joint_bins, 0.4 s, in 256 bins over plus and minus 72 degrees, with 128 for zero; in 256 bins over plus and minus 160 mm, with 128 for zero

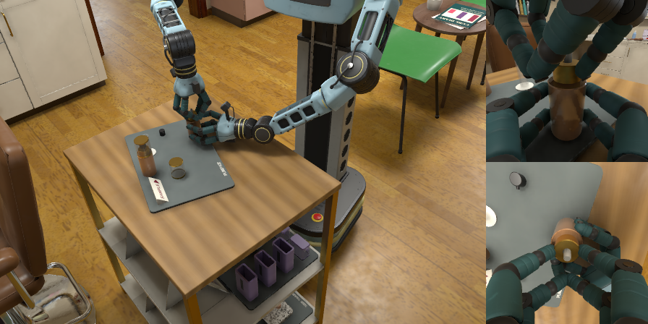R joints 66 38 -80 94 73 -82 -107, 490 -134 883, 2 8 -100, -95 31 0, 22, tips 19 -19 130, 19 19 131, -19 5 126, -19 -5 125. L joints 48 12 -100 61 -136 -29 -79, 483 -148 829, 35 -93 -9, -94 -35 0, 35, tips 19 25 131, 19 -26 131, -19 -26 131, -19 25 131. Torso joints 730. Base. Camera 1267 643 1647, -59 -46 -66, -58 81 -5

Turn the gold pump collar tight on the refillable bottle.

125 128 132 128 120 123 213 17 128 128 128 128 128 128 128 128 128 128 128 128 128 128 128 129 128 128 128 45 128 128 128 128 128 128 128 128 128 128 128 128 127 128 128 128
